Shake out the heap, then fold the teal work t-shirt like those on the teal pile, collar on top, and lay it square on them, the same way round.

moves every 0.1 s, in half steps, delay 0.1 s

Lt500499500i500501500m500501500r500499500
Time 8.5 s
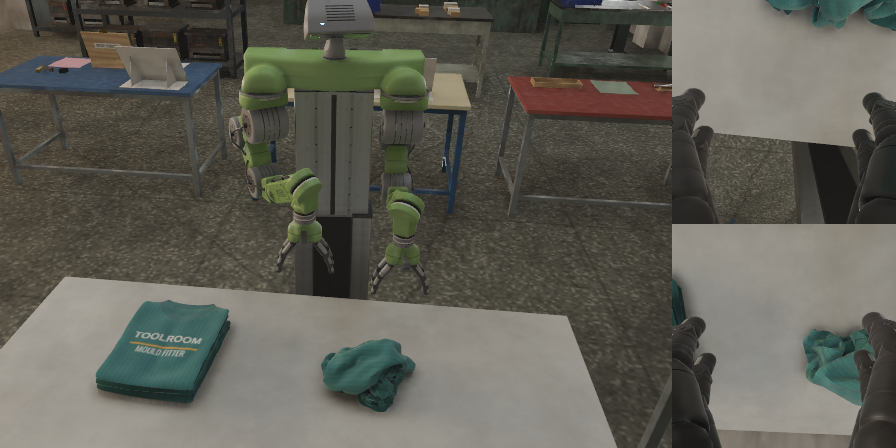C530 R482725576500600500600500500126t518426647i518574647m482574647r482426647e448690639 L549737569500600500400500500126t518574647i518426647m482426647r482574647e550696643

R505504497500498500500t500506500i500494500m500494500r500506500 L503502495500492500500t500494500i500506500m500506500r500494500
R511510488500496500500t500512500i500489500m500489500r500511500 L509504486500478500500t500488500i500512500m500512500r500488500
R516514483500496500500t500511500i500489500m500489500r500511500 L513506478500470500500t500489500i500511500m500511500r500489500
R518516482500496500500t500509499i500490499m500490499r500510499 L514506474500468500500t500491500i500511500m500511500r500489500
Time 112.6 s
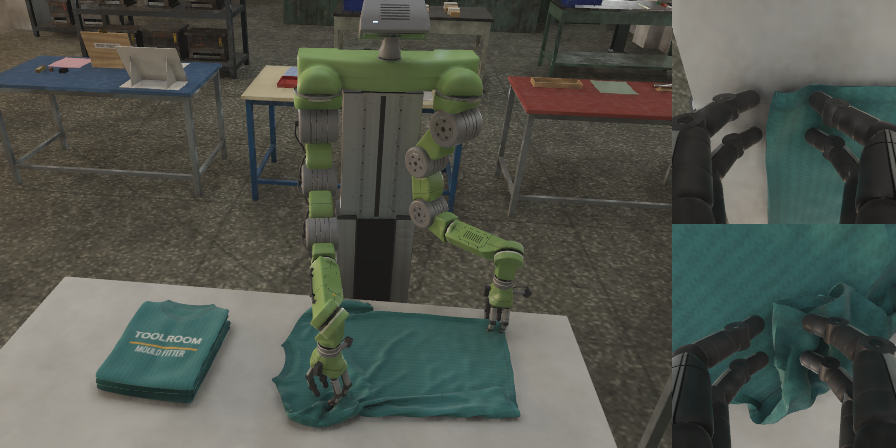C530 R500780509499600500579500438030t518477646i518523647m482523647r482477647e493705585 L628783585500600500489500401040t518528647i518472647m482472646r482528646e578716643

R500510502
hold
hold
Lt499498500i500504499m500504499r500496499
Lt499495499i500509498m500509498r500491498
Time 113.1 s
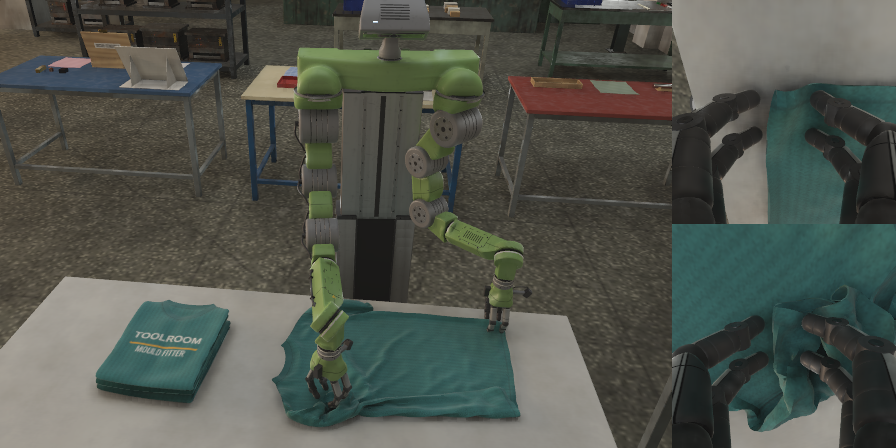C530 R500782509500600500579500438030t518477646i518523647m482523646r482477647e493705585 L628783585500600500489500401041t519529646i518472647m482472646r482528646e578716643

Lt499491498i500514496m500514496r500487496
Lt500494499i500509498m500509498r500491498
Rm500501500 Lt500497500i500503500m500503500r500497500
Lt500500501r500501502
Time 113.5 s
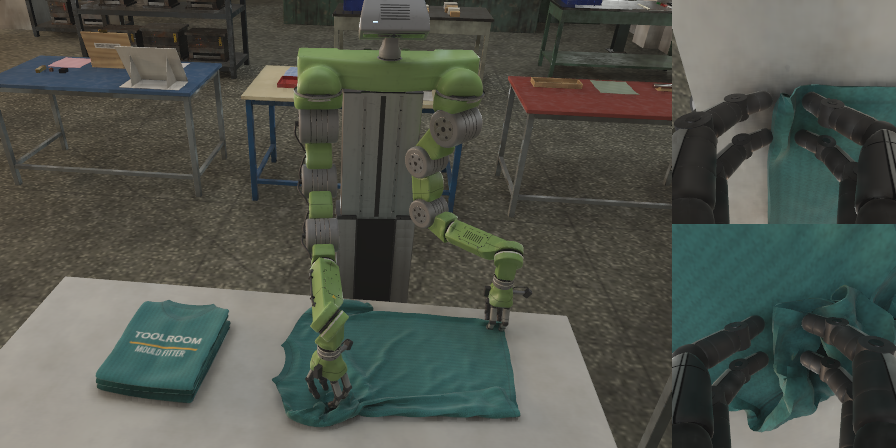C530 R500782509500600500579500438030t518477646i518523647m482523646r482477647e493705585 L628783585500600500489500401022t518521644i518484643m482484643r482517643e578716643

Li500498502m500498502r500502502
Rt500503500i500496500m500497500r500504500 Lt500501501i500498501m500498501r500502501
Rt500504500i500495500m500496500r500505500 Li500498501m500498501r500501501
Rt500504500i500495500m500496500r500505500 Lr500501501
Rt500504500i500495500m500496500r500505500 Lr500501501
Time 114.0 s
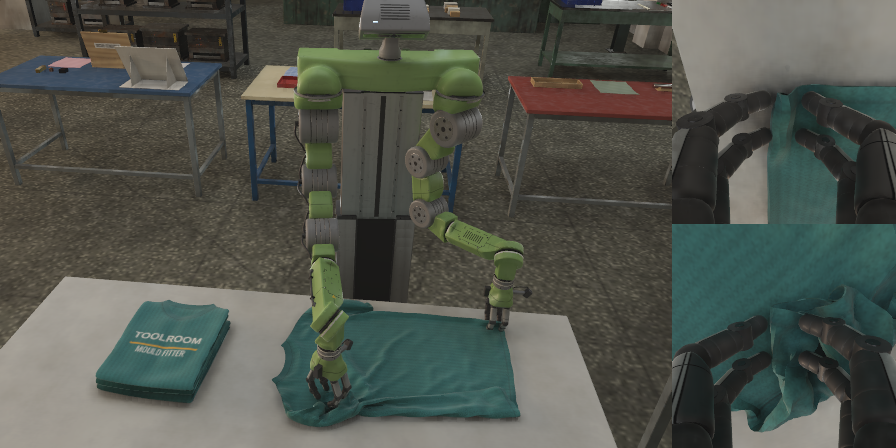C530 R500782509500600500579500438024t518480646i518520647m482520646r482481647e493705585 L628783585500600500489500401024t518522646i518482645m482482645r482519646e578716643

Rt500504500i500495500m500496500r500505500
Rt500504500i500495500m500496500r500505500 Lr500501500
Rt500504500i500495500m500496500r500505500
Rt500504500i500494500m500496500r500505500
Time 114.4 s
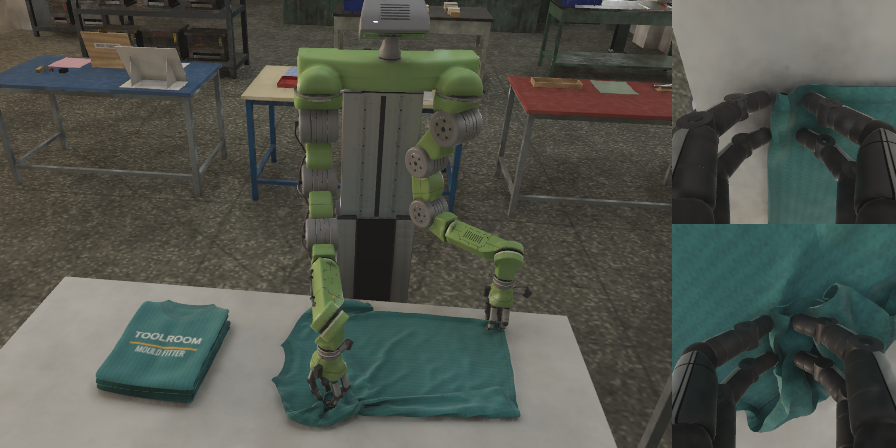C530 R500782509500600500579500438014t518485646i518515647m482516646r482486647e493705585 L628783585500600500489500401025t518522646i518481646m482481646r482519646e578716643

Rt500504500i500494500m500496500r500506500 Li500499501m500499501
Rt500504500i500494500m500495500r500506500
Rt500505500i500494499r500506499
Rt500505500i500494499m500495500r500506499
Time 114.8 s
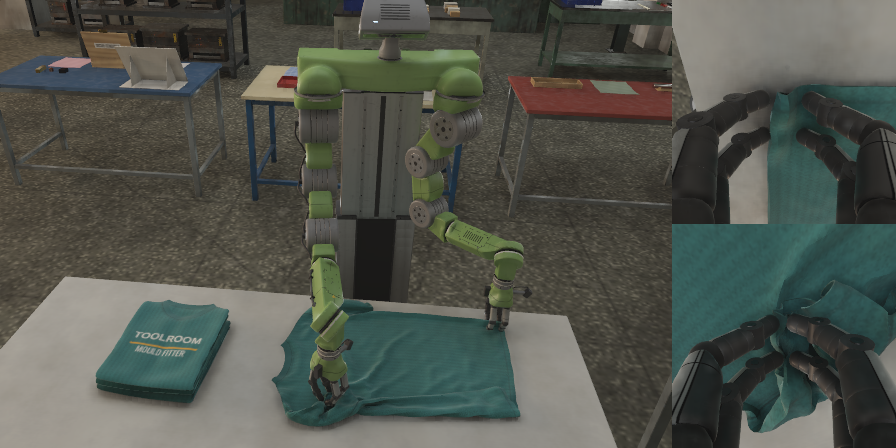C530 R500782509500600500579500438004t518490646i518509647m482512647r482492647e493705585 L628783585500600500489500401026t518522646i518480646m482480646r482519646e578716643

Rt500505500i500494499m500495500r500506499
Rt500506500m500494500r500506500
Rt500506499i500498499m500493499r500506499
Rt500502499m500492499
Rm500494499r500505498
Rt500513494i500481491m500482491r500519490
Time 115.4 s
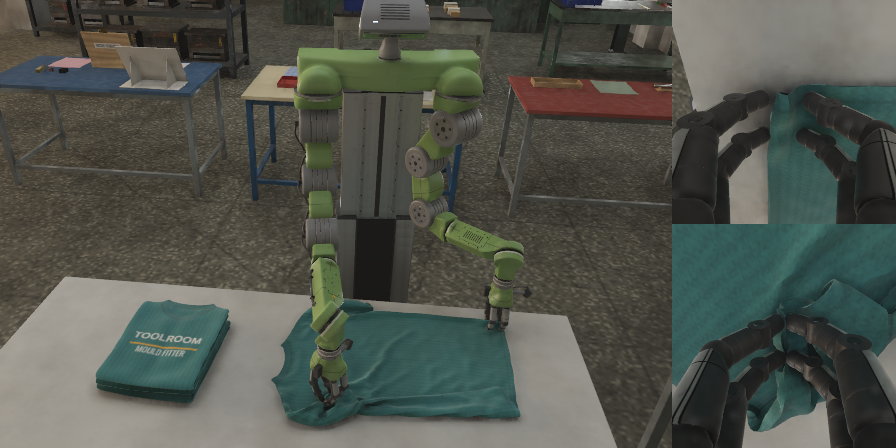C530 R500782509500600500579500438000t518493648i518510648m482509648r482494649e493705585 L628783585500600500489500401026t518522646i518480647m482480647r482519646e578716643

Rt500526485i500464477m500465476r500537475
Rt500536474i500452460m500455460r500546458
Rt500536473i500451459m500455460r500547457
Ri500452460r500546458
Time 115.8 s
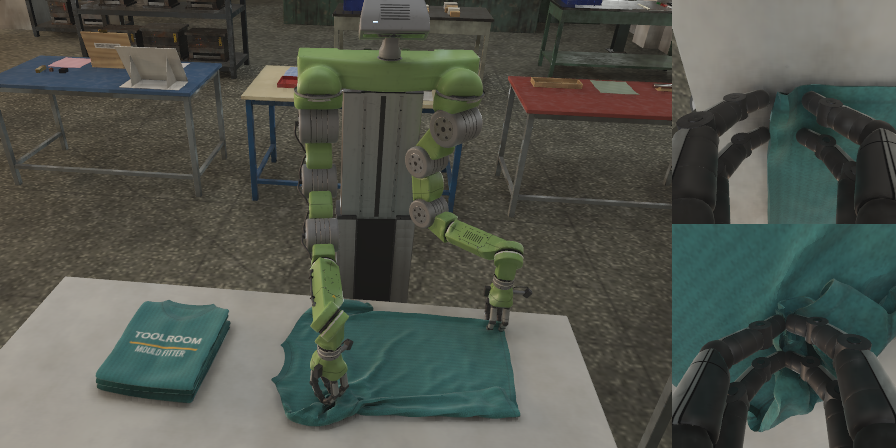C530 R500781509499600499579500438000t518496647i518508647m482505647r482497647e493705585 L628783585500600500489500401026t518522646i518480647m482480647r482519646e578716643

Rt501534474
Rt501534475
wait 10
R498486504
R498474506
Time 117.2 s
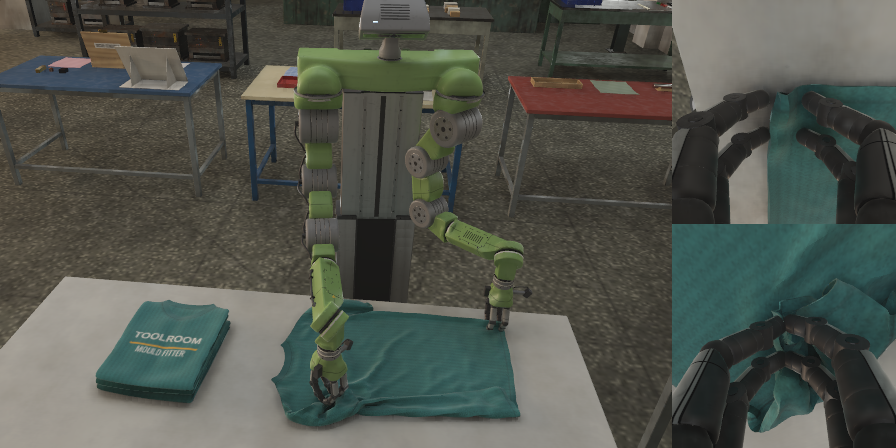C530 R500782509499600500579500438000t518496646i518507647m482505647r482497647e493705585 L628783585500600500489500401026t518522646i518480647m482480647r482520646e578716643

R498468506
R500466506
R500466506
R500468506
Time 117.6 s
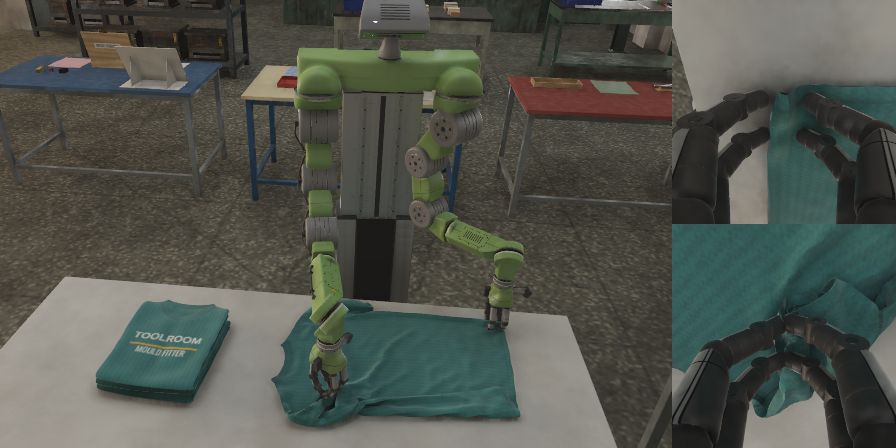C530 R499776510500600499579500438000t518496646i518507647m482505647r482497647e493705587 L628783585500600500489500401026t518522646i518480647m482480647r482520646e578716643

R500468506
R500468506
R500480506
hold
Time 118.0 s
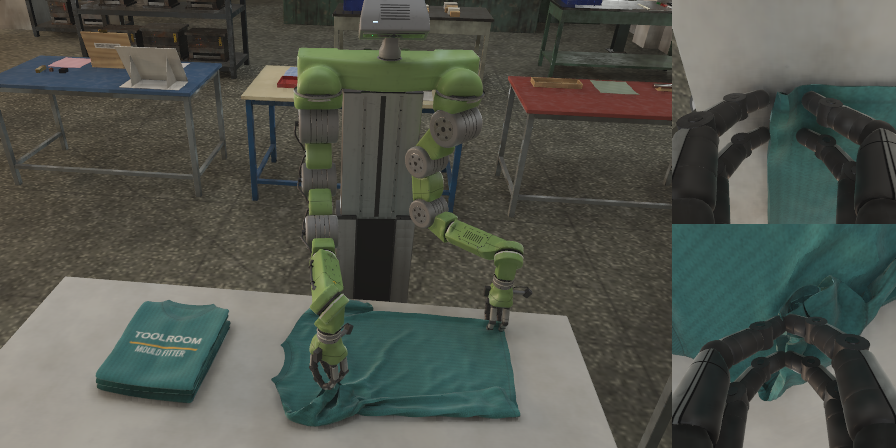C530 R500769511500600499579500438000t518496646i518507647m482505647r482497647e493704588 L628783585500600500489500401026t518522646i518480647m482480647r482520646e578716643

hold
hold
hold
R498496502
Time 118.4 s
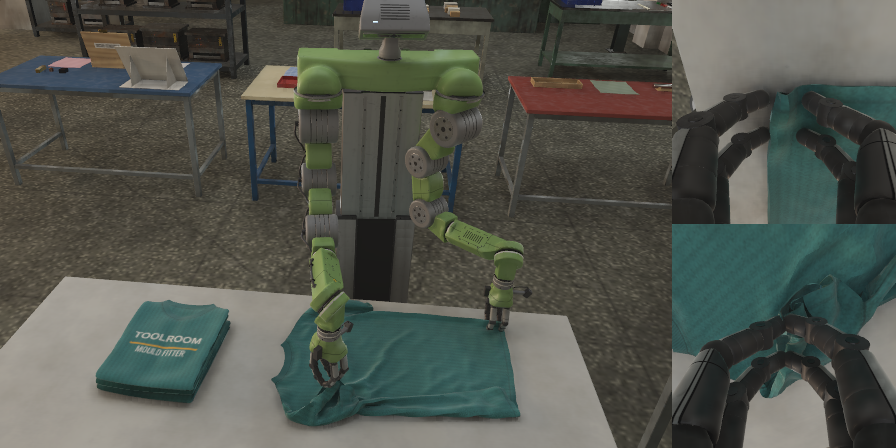C530 R500768511499600500579500438000t518496646i518507647m482505647r482497647e493704588 L628783585500600500489500401026t518522646i518480647m482480647r482520646e578716643

R498482514
R496468526
R495466534
R495472534
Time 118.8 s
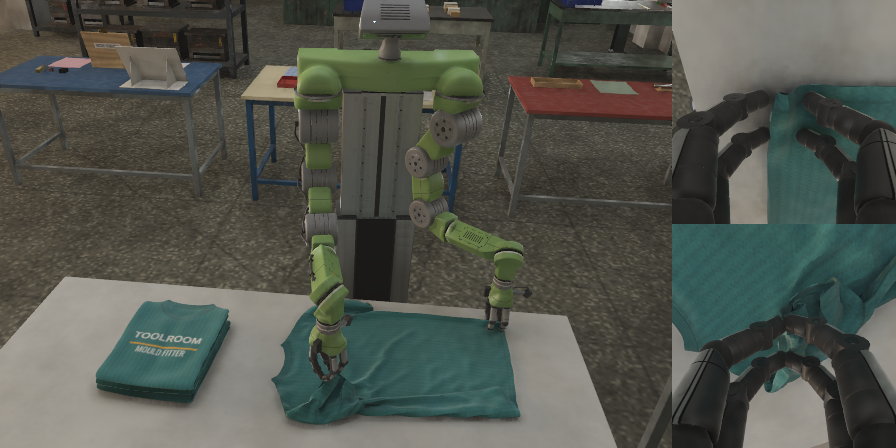C530 R499764514500600499579500438000t518496646i518507647m482505647r482497647e493704591 L628783585500600500489500401026t518522646i518480647m482480647r482520646e578716643

R497482536
R497492536
R497500538
R497506542
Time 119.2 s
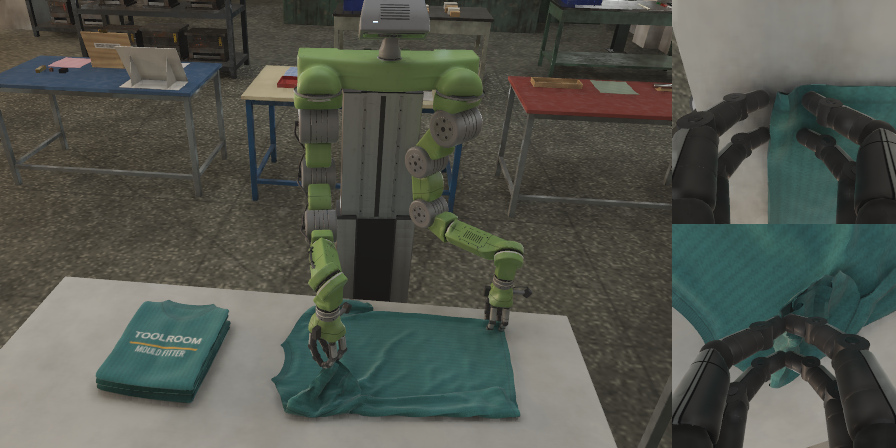C530 R498761521500600499579500438000t518496646i518507647m482505647r482497647e492705598 L628783585500600500489500401026t518522646i518480647m482480647r482520646e578716643

R497510544
R499512544
R499514542
R499514540
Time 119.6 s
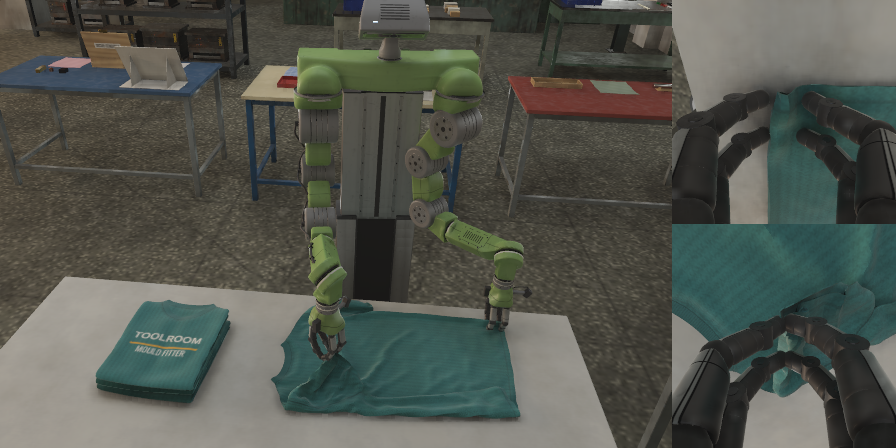C530 R498763530499600499579500438000t518496646i518507647m482505647r482497647e492708606 L628783585500600500489500401026t518522646i518480647m482480647r482520646e578716643

R499518538
R499520534
R500524532
R502526530
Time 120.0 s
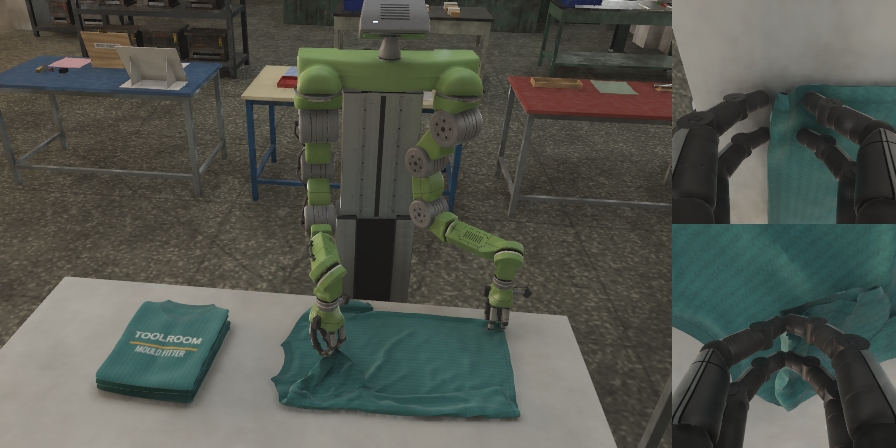C530 R498767538499600500579500438000t518496646i518507647m482505647r482497647e491710614 L628783585500600500489500401026t518522646i518480647m482480647r482520646e578716643

R502532530
R502534526
R502538526
R502536522
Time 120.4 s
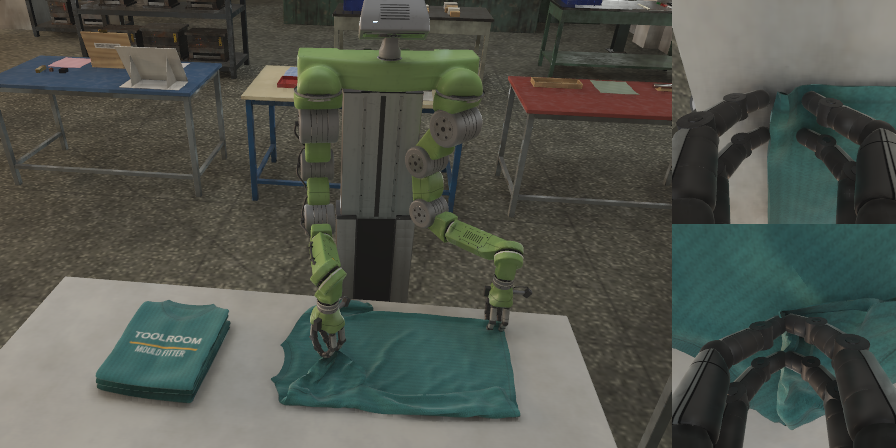C530 R498774543499600500579500438000t518496646i518507647m482505647r482497647e491713619 L628783585500600500489500401026t518522646i518480647m482480647r482520646e578716643

R502524514
hold
hold
hold
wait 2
